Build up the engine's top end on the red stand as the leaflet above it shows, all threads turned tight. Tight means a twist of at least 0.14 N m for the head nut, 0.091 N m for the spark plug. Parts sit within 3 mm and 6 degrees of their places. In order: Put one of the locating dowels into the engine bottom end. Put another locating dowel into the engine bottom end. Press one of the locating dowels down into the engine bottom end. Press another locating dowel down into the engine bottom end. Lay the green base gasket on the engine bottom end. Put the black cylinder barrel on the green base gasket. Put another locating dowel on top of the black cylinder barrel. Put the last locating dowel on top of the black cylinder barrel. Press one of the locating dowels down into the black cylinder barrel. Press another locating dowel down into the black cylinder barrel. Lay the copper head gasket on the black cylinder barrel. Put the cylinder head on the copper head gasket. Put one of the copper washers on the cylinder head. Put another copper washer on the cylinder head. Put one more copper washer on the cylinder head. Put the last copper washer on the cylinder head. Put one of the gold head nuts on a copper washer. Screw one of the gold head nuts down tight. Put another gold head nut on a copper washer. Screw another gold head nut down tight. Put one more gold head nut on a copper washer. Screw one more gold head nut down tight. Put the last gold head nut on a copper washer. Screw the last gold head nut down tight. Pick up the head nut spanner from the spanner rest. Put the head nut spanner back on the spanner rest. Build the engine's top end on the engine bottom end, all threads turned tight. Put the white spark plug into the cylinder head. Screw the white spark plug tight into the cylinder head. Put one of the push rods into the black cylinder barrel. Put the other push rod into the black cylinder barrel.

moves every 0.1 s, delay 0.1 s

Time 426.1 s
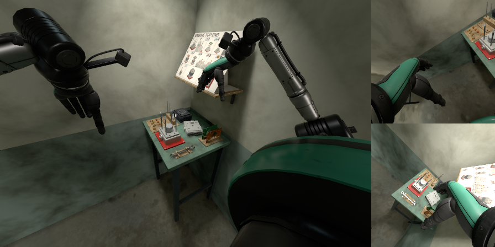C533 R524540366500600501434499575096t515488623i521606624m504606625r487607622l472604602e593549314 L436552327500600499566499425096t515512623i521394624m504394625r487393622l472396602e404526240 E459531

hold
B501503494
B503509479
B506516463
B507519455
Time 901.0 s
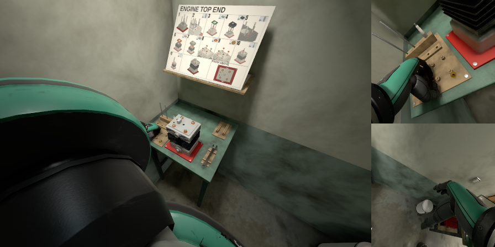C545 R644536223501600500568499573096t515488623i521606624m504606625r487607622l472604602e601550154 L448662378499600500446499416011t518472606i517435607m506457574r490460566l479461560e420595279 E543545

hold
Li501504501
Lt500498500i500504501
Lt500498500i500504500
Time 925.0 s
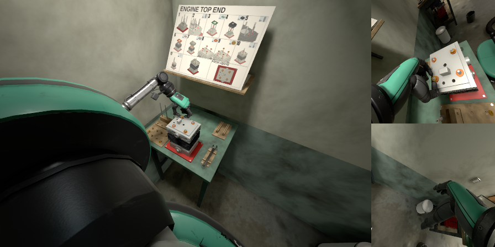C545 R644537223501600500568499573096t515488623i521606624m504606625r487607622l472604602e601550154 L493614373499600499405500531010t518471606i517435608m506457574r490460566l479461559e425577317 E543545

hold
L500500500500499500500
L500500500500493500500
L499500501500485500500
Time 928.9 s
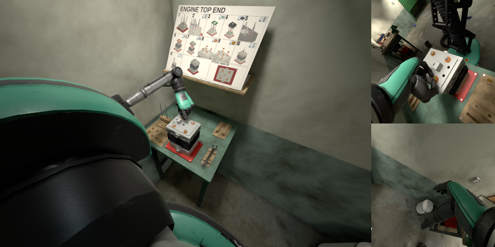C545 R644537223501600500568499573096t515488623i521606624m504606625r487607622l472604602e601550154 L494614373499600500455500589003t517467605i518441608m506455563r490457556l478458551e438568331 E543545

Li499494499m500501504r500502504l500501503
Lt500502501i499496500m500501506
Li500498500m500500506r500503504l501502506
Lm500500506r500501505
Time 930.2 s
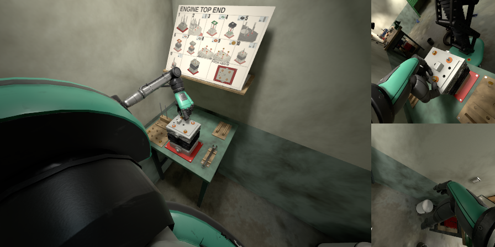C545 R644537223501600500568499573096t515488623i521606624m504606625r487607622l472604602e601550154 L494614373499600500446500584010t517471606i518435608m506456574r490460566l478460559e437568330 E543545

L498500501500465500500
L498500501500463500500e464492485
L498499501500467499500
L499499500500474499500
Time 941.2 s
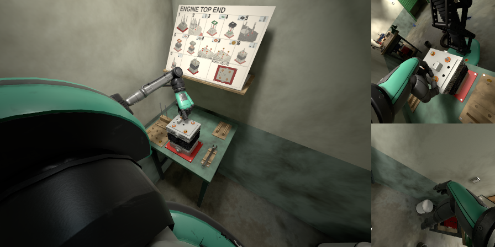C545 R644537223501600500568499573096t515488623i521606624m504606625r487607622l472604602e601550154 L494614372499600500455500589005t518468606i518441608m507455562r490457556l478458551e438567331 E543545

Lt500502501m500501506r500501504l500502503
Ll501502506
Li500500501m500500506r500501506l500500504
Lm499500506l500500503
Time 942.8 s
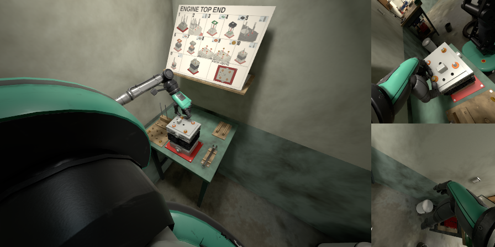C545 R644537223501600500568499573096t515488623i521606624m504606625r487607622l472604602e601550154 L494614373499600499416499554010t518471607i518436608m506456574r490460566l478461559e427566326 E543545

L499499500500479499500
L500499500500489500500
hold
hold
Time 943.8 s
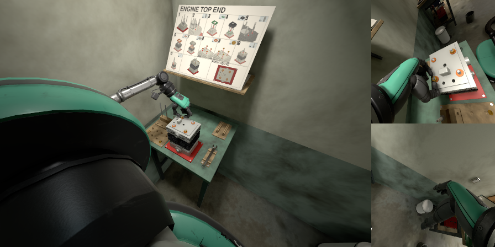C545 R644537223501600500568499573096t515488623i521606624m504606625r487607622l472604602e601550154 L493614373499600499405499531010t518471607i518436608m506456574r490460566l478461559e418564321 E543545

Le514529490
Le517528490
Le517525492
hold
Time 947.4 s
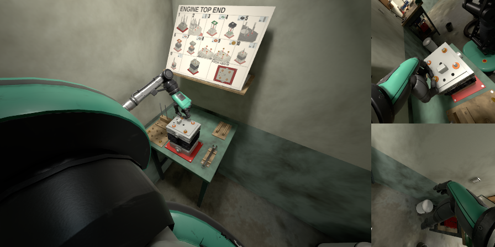C545 R644537223501600500568499573096t515488623i521606624m504606625r487607622l472604602e601550154 L494614373499600500425500566002t517466606i518442608m507455563r490458557l478458551e431574323 E543545

L500500499500531500500e516483517
L500500499500517500500
hold
hold
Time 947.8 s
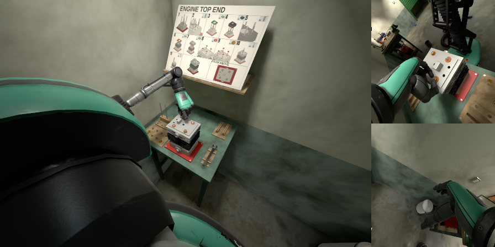C545 R644537223501600500568499573096t515488623i521606624m504606625r487607622l472604602e601550154 L494614373499600500455500589002t518466606i518442608m507455563r490457556l478458551e438568330 E543545

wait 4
Lt501498499i501503498
Lt501500500i500501500
Lt500501500i500499500
Lt500502500i500498500
Lt500503501i500497500
Lt500503500i500497500
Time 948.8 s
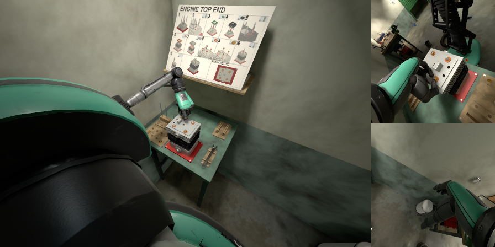C545 R644537223501600500568499573096t515488623i521606624m504606625r487607622l472604602e601550154 L494614372499600500455500589004t518467606i518440608m507455563r490457556l478458551e439568330 E543545

Lt500503500i499495500m500501503r500501502l500501501
Lm500500506r500503503l500502504
L500500500m500500506r500502506l500501503
Lm500500506r500501504l501501506
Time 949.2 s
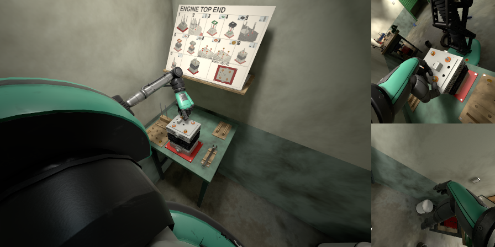C545 R644537223501600500568499573096t515488623i521606624m504606625r487607622l472604602e601550154 L494614372499600500455500589010t518471606i517435608m507456567r490460559l478460554e439568330 E543545

L499500500500495500500m500501505
L499500501500486500500r500500502l501501504
L499500501500475500500m500500502r500500502
L498500501500463500500r500500502e466496486
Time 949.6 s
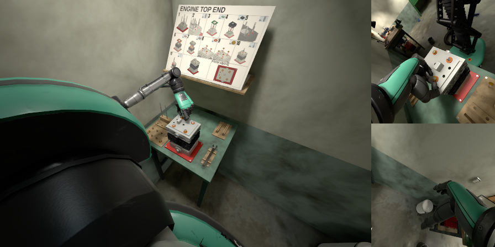C545 R644537223501600500568499573096t515488623i521606624m504606625r487607622l472604602e601550154 L494614373499600500444500583010t518471606i517435608m507457573r490460563l479461559e437568329 E543545

L498500501500456500500r500500502
L497499501500453500500r500500502
L498499501500453499500
L498499501501453499500
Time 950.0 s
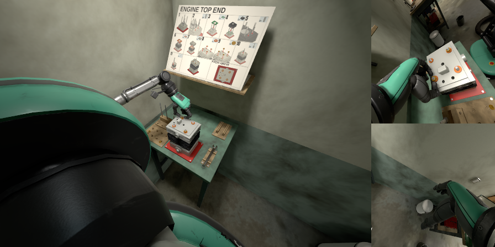C545 R644537223501600500568499573096t515488623i521606624m504606625r487607622l472604602e601550154 L493615373498600499406499535010t518471606i517435608m507456574r490460565l479461560e422566323 E543545

L499500500501458499500
L499500499500467500500
L499500500500478500500t500495500i501506499
hold
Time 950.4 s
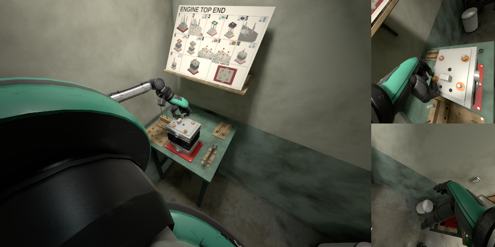C545 R644537223501600500568499573096t515488623i521606624m504606625r487607622l472604602e601550154 L493614373499600500402499482010t518471606i517435608m507456574r490460566l479461560e410562315 E543545

Li501505500
Li501505500
Lt500504500i500505500
Lt500502500i500501499
Lt500499499i500502498m500500499r500500499l500500499
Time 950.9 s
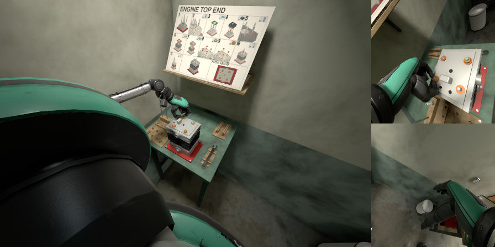C545 R644537223501600500568499573096t515488623i521606624m504606625r487607622l472604602e601550154 L493614373499600500403499477004t518468606i518443608m507456574r490460566l479461560e409562313 E543545

Lt500495498i501504497m500500497r500500497l500500497
Lt500495498i501505497l501500497
Lt500495498i501506497m500500497r500500497l501499497
L500500499500505500500i501507497m500500497r500500497l501499497
L500500500500513500500m500500497
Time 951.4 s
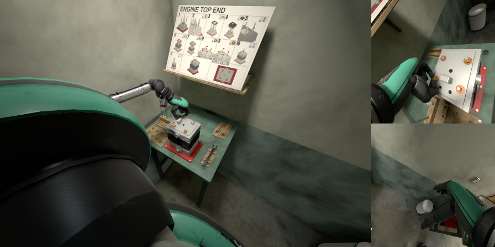C545 R644537223501600500568499573096t515488623i521606624m504606625r487607622l472604602e601550154 L493615373499600500403499477001t518466605i518442607m507456571r490460562l479461556e409562313 E543545

L501501500499525500500m500500497r500500497l500500498
L501501499499537500500m500500497l500500498
L501501499500545500500m500500497r500499497l500500498
L502501499500547499500
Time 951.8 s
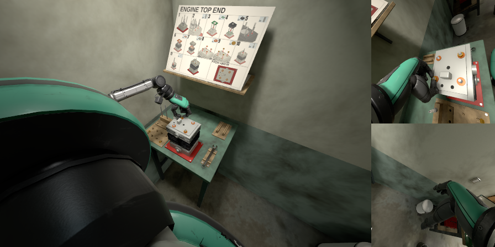C545 R644537223501600500568499573096t515488623i521606624m504606625r487607622l472604602e601550154 L493614373499600499400499509001t518465605i518442608m507456567r490460559l479460553e413561319 E543545

L502501499500547500500m500499498l500499499
L501501498500547500500
L501501498500543500500m500499498r499499499l500499499
L501501499500534500500
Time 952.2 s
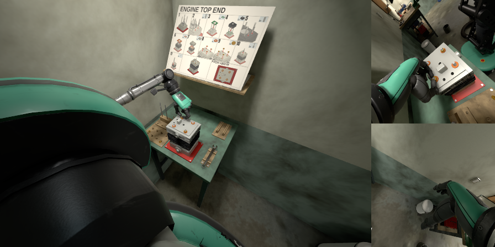C545 R644537223501600500568499573096t515488623i521606624m504606625r487607622l472604602e601550154 L494614373500600500427500569002t518465605i518442608m507455564r490459557l479459552e429566327 E543545

L500501499500522500500
Lr500498499l500499499
hold
hold
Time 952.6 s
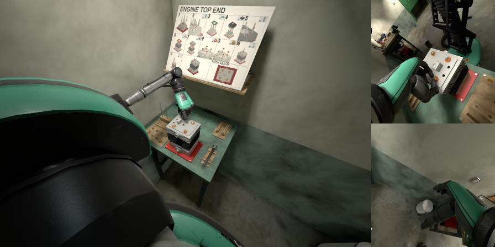C545 R644537223501600500568499573096t515488623i521606624m504606625r487607622l472604602e601550154 L494614373500600499455500589002t518466605i518442608m507455562r490458556l478459551e438567331 E543545

hold
L500501500
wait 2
Lt500498499i501504498
Lt501500500i500501500
Lt500501500i500499500
Lt500502500i500498500
Lt500503501i500497500
Lt500504500i500497500
Lt499504500i499495500m500500501r500501501l500500501
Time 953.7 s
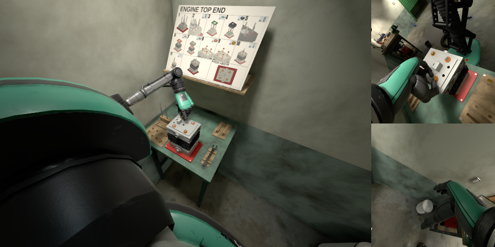C545 R644537223501600500568499573096t515488623i521606624m504606625r487607622l472604602e601550154 L494615372500600499455500589005t518468606i518440608m507455562r490457556l478458550e438567331 E543545

L500499500t499502500m500501505r500502504l500502504
Lt500500501m500502507l501502506
Lm500502508r500501506l501501503
Lm499500506r500501505l501502503
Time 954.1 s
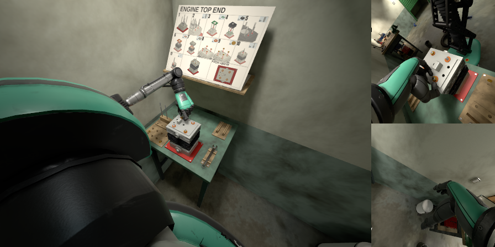C545 R644537223501600500568499573096t515488623i521606624m504606625r487607622l472604602e601550154 L494615372500600500454500589010t517471606i517435608m507456567r490459559l478460554e438567331 E543545

Lm499499504r500501505l501501503
Lr500500502
Lr500500502l500500502
Lm500500501
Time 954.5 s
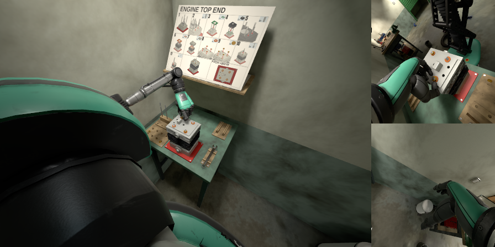C545 R644537223501600500568499573096t515488623i521606624m504606625r487607622l472604602e601550154 L494615372500600500454500589010t518470606i517435608m506456573r490460565l479461559e438567331 E543545

L500500500500496500500l500500501
L500500500500490500500
L499500501500480500500
L498500501500471500500
L498499501500465500500
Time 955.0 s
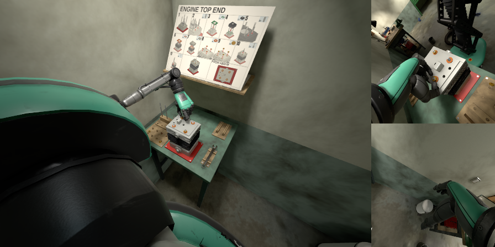C545 R644537223501600500568499573096t515488623i521606624m504606625r487607622l472604602e601550154 L494615373499600500442500582010t518470606i517435608m506457574r490460566l478461559e435567329 E543545

L498499501500463500500
L499499501500467500500
L500500501500474500500
L500500501500484499500
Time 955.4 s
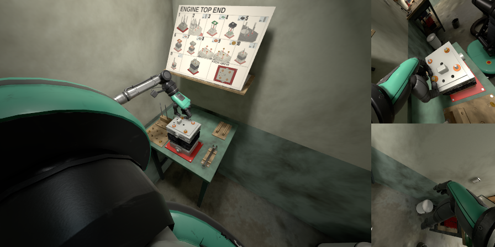C545 R644537223501600500568499573096t515488623i521606624m504606625r487607622l472604602e601550154 L494615373499600499411499545010t518470606i517435608m506457574r490460566l478461559e422565324 E543545

L500500500500493499500
hold
hold
hold
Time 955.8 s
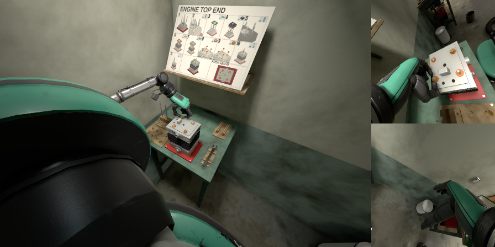C545 R644537223501600500568499573096t515488623i521606624m504606625r487607622l472604602e601550154 L493615373500600499405500531010t518470606i517435608m506457574r490460566l478461559e418563321 E543545

Le501504499
Le505515496
Le510525492
Le514529491
Le517529491
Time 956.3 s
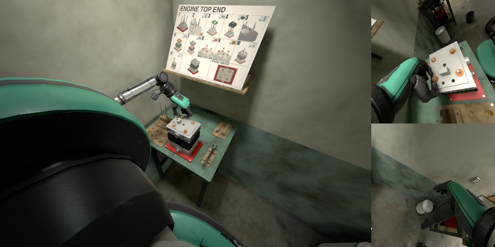C545 R644537223501600500568499573096t515488623i521606624m504606625r487607622l472604602e601550154 L493614373500600499405500531010t518470606i517435608m506457574r490460566l478461559e420568320 E543545

Le518526492
L500500500
hold
hold
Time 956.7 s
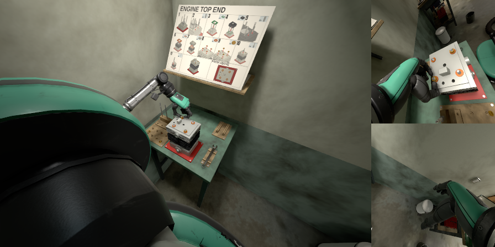C545 R644537223501600500568499573096t515488623i521606624m504606625r487607622l472604602e601550154 L493614373500600499405500531010t518470606i517435608m506457574r490460566l478461559e426578317 E543545

hold
L499500500500490500500e496505492
L499500500500478501500
L498500500500464501500
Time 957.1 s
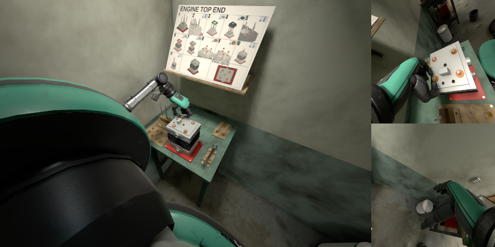C545 R644537223501600500568499573096t515488623i521606624m504606625r487607622l472604602e601550154 L493615373499600499403500522010t518470606i517435608m506457574r490460566l478461559e426579316 E543545

L498499500500455500500
L498499499501450500500e488518466
L498500499501451500500
L499499499500459500500
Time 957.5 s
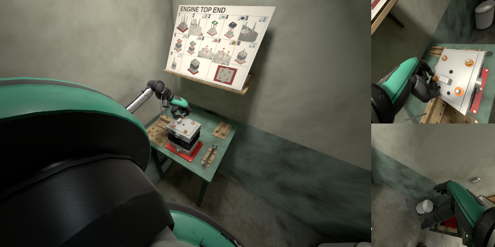C545 R644537223501600500568499573096t515488623i521606624m504606625r487607622l472604602e601550154 L492615373499600500408498461010t518470606i517435608m506457574r490460566l478461559e420584305 E543545

L499499499500470500500t500498500i501503500
L500500500500484500500t500495500i501506500
L500501500500494500500
Li500506500
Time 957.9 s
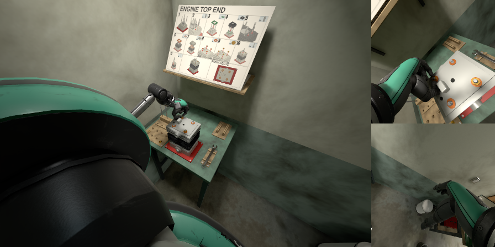C545 R644537223501600500568499573096t515488623i521606624m504606625r487607622l472604602e601550154 L492614373499600499428499430005t518467606i518439608m506456574r490460566l478461559e420589298 E543545

Lt500503500i500506500
Lt500503499i500501499
L500500500t500500498i501503497m500500499r500500499l500500499
Lt500496498i501505496m500500497r500500497l501500497
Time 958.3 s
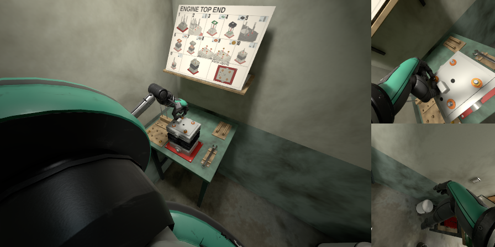C545 R644537223501600500568499573096t515488623i521606624m504606625r487607622l472604602e601550154 L492614373499600499428499430005t518469606i518442608m506456574r490460566l478461559e420589298 E543545

Lt501495498i501506497
Lm500500497r500500497l501499497
L500499499500502500500t500495499i501507497m500500497r500500497
L500500500500510500500m500500497r500500497l501499498
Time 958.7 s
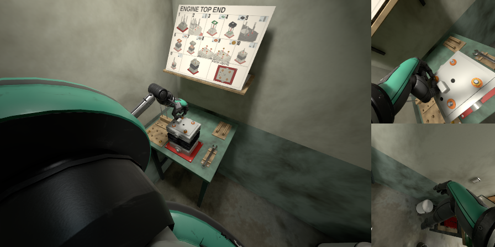C545 R644537223501600500568499573096t515488623i521606624m504606625r487607622l472604602e601550154 L492614373499600499428499430002t518466605i518442608m506456570r490460562l479461556e420589298 E543545

L501500500500522500500m500500497r500500497l500500498
L501501500500536500500m500500497l500500498
L502501500500546500500m500500497r500499497l500500498e502484526
L502501500500551500500
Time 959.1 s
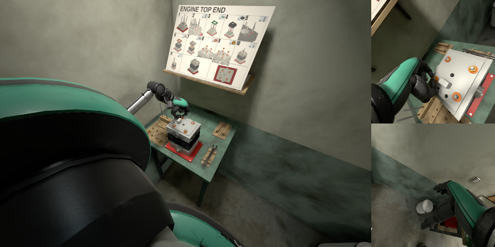C545 R644537223501600500568499573096t515488623i521606624m504606625r487607622l472604602e601550154 L492614373499600499408498461002t517466606i518442608m506456566r490460559l479460553e419585302 E543545

L502501500500553500500m500499497l500499499
L502501499500553500500
L502501499500553499500r499499499l500499499
L502501498499553499500
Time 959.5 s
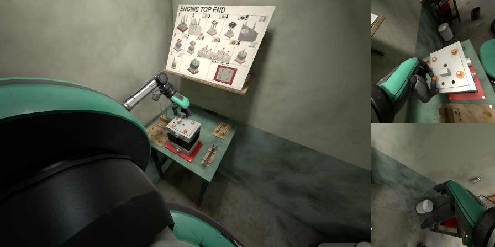C545 R644537223501600500568499573096t515488623i521606624m504606625r487607622l472604602e601550154 L493614373499600500406499534002t517466606i518442608m506455563r490459557l478459552e424577316 E543545

L502500498500552500500e534483530
L501500498500543500500r500498499l500499499e525480525
L500500499500531500500e516482518
L500500499500517500500
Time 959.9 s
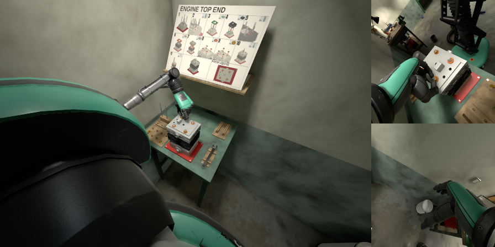C545 R644537223501600500568499573096t515488623i521606624m504606625r487607622l472604602e601550154 L494614372500600499446500584002t517466606i518442608m506455563r490457556l478458551e436571328 E543545

hold
hold
hold
hold
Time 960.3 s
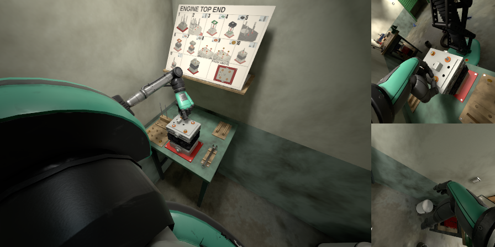C545 R644536223501600500568499573096t515488623i521606624m504606625r487607622l472604602e601550154 L494614372500600500455500589002t517466606i518442608m506455563r490457556l478458550e439568330 E543545

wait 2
Lt501498499i501503498
Lt499500500i500501500
Lt500501500i500499500
Lt500502500i500498500
Lt501503500i500498499
Lt500504501i499497500
Lt500504500i499495500m500501504r500502504l500502503
Lt500501500m500502507r500501503l500501503
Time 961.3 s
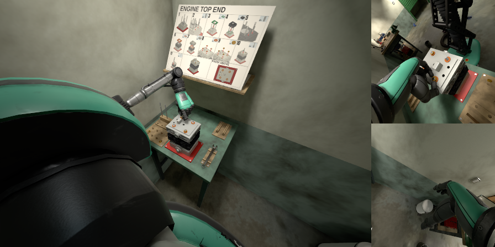C545 R644536223501600500568499573096t515488623i521606624m504606625r487607622l472604602e601550154 L494614372500600500455500589007t517469606i518440608m506455563r490457556l478458550e439568330 E543545

Lm500502507r500502507l501502505
Lm500500506r500500504l501501503
L500500501500495500500m500499504r500500504
L499500501500487500500m500499503r500500502l500500502
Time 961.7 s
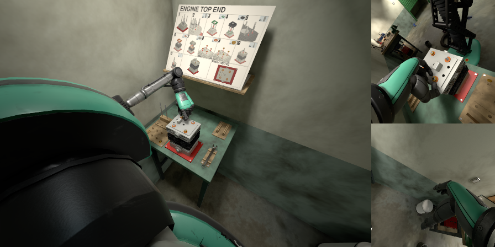C545 R644536223501600500568499573096t515488623i521606624m504606625r487607622l472604602e601550154 L494614372500600500455500589009t517471606i517435608m506457571r490459562l478460556e439568330 E543545

L498500501500476500500r500500502
L498500501500465500500l500500502
L498500501500458500500r500501501e460493483
L498499501500456500500r500501501l501500502
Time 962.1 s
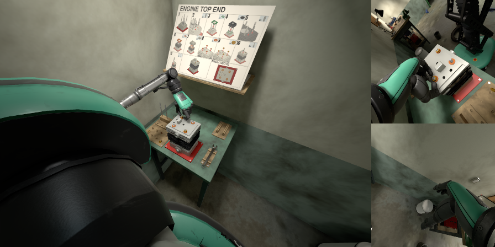C545 R644537223501600500568499573096t515488623i521606624m504606625r487607622l472604602e601550154 L494614373499600500429500571009t517470606i517435608m506457574r490459565l478460558e431569327 E543545

L498499501500455500500r500501501
L498500501500455499500e464488477
L498500500501460499500
L499499500501469500500
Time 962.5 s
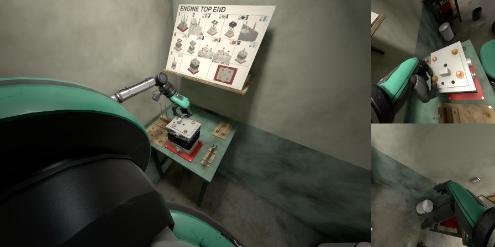C545 R644536223501600500568499573096t515488623i521606624m504606625r487607622l472604602e601550154 L493615373499600499401499515009t517470606i517435608m506457574r490460566l479460559e415564319 E543545

L499500499500480500500t501495500i501506499
hold
L500501500t500496500
L500501501500500500500i501505500
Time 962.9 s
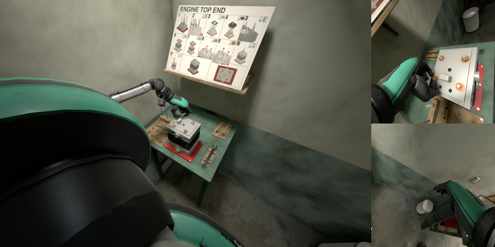C545 R644537223501600500568499573096t515488623i521606624m504606625r487607622l472604602e601550154 L493614373499600500401499484004t518467606i518440608m506457574r490460566l479460559e410562314 E543545

Lt499504500
Lt500502500i499500500
Lt500499499i500502499m500500499r500500499l500500499
Lt501495498i501504498m500500497r500500497l500500497
Lt501495497i501505497
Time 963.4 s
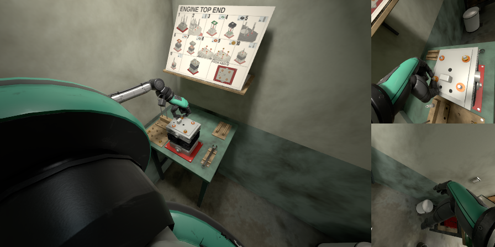C545 R644537223501600500568499573096t515488623i521606624m504606625r487607622l472604602e601550154 L493615373499600500401499484003t517467606i519442608m506457573r490460565l479460559e410563314 E543545

Lt501495498i501506497m500500497r500500497l501500497
L500500499500504500500m500500497r500500497
L500500499500513500500m500500497l501499498
L501500499500524500500m500500497r500500497l500500498
